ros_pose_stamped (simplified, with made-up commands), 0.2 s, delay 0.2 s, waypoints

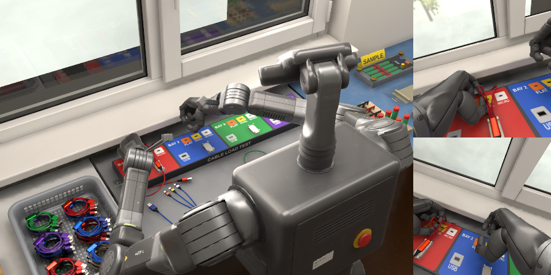R 610 -49 95, 13 41 -90, 99 -1 14, 5, tips 17 32 107, 18 62 108, 7 43 74, -10 40 66, -21 39 59. L 626 88 39, 29 -42 -86, -96 -9 -28, 0, tips 17 -36 106, 19 -53 108, 7 -45 63, -10 -42 56, -22 -41 51. Base. Camera -482 551 1160, 64 -39 -67, -52 -85 0
right_pose: {position: {x: 0.6103, y: -0.0488, z: 0.0949}, orientation: {x: -0.684, y: -0.696, z: -0.196, w: 0.096}}
right_gripper: {position: 0.0052}
right_thumb: {thumb_x: 0.0173, thumb_y: 0.0322, thumb_z: 0.1066}
right_index: {index_x: 0.0180, index_y: 0.0616, index_z: 0.1079}
right_middle: {middle_x: 0.0067, middle_y: 0.0432, middle_z: 0.0738}
right_ring: {ring_x: -0.0097, ring_y: 0.0399, ring_z: 0.0657}
right_little: {little_x: -0.0214, little_y: 0.0390, little_z: 0.0592}
left_pose: {position: {x: 0.6256, y: 0.0884, z: 0.0391}, orientation: {x: 0.692, y: -0.671, z: 0.260, w: 0.051}}
left_gripper: {position: 0.0000}
left_thumb: {thumb_x: 0.0174, thumb_y: -0.0364, thumb_z: 0.1059}
left_index: {index_x: 0.0190, index_y: -0.0531, index_z: 0.1077}
left_middle: {middle_x: 0.0068, middle_y: -0.0450, middle_z: 0.0628}
left_ring: {ring_x: -0.0104, ring_y: -0.0422, ring_z: 0.0560}
left_little: {little_x: -0.0216, little_y: -0.0411, little_z: 0.0512}
base: {forward: 0.0000, left: 0.0000, turn_left: 0.000}

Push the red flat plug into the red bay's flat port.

right_pose: {position: {x: 0.6098, y: -0.0492, z: 0.0941}, orientation: {x: -0.684, y: -0.696, z: -0.196, w: 0.096}}
right_gripper: {position: 0.0046}
right_thumb: {thumb_x: 0.0174, thumb_y: 0.0322, thumb_z: 0.1069}
right_index: {index_x: 0.0174, index_y: 0.0619, index_z: 0.1082}
right_middle: {middle_x: 0.0066, middle_y: 0.0422, middle_z: 0.0731}
right_ring: {ring_x: -0.0097, ring_y: 0.0400, ring_z: 0.0659}
right_little: {little_x: -0.0212, little_y: 0.0390, little_z: 0.0592}
left_pose: {position: {x: 0.6239, y: 0.0953, z: 0.0441}, orientation: {x: 0.701, y: -0.670, z: 0.233, w: 0.063}}
left_thumb: {thumb_x: 0.0194, thumb_y: -0.0514, thumb_z: 0.0974}
left_index: {index_x: 0.0220, index_y: -0.0396, index_z: 0.0982}
left_middle: {middle_x: 0.0068, middle_y: -0.0443, middle_z: 0.0636}
left_ring: {ring_x: -0.0106, ring_y: -0.0424, ring_z: 0.0558}
left_little: {little_x: -0.0207, little_y: -0.0402, little_z: 0.0520}
base: {forward: -0.0006, left: 0.0004, turn_left: 0.000}
